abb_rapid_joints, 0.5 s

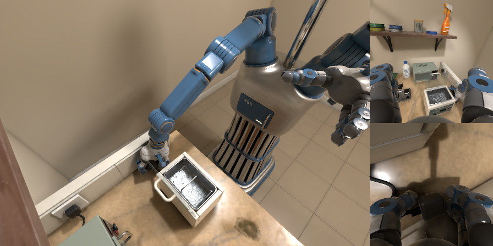R joints -14 88 -39 41 30 37 14, 719 -104 39, 37 6 -93, 87 -38 32, 44, tips 0 -34 116, 15 32 118, -14 32 118. L joints 10 -4 -2 135 -44 -39 111, 500 214 484, 95 -30 -7, -29 -95 14, 115, tips 0 72 116, 15 -71 117, -15 -71 117. Torso joints 295. Camera 850 229 729, -43 -46 -78, -74 68 0
T_ROB_R: MoveAbsJ [-13.6,87.8,-39.1,40.6,30.2,37.3,14.0], vmax, fine, tool0;
T_ROB_R: g_MoveTo 43.6;
T_ROB_R: Set_thumb [0.0,-34.0,116.0];
T_ROB_R: Set_index [15.3,32.0,117.6];
T_ROB_R: Set_middle [-14.2,32.4,117.6];
T_ROB_L: MoveAbsJ [10.0,-3.7,-1.6,134.9,-44.5,-39.3,111.1], vmax, fine, tool0;
T_ROB_L: g_MoveTo 114.6;
T_ROB_L: Set_thumb [0.0,72.0,115.6];
T_ROB_L: Set_index [15.2,-70.7,117.3];
T_ROB_L: Set_middle [-15.2,-70.7,117.3];
Set_torso [294.5];

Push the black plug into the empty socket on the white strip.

T_ROB_R: MoveAbsJ [-14.6,88.2,-40.4,40.9,29.6,37.5,15.8], vmax, fine, tool0;
T_ROB_R: g_MoveTo 19.2;
T_ROB_R: Set_thumb [0.0,-18.1,110.3];
T_ROB_R: Set_index [15.3,18.7,113.6];
T_ROB_R: Set_middle [-14.7,18.1,113.2];
T_ROB_L: MoveAbsJ [10.0,-3.7,-1.6,134.8,-44.7,-39.3,111.3], vmax, fine, tool0;
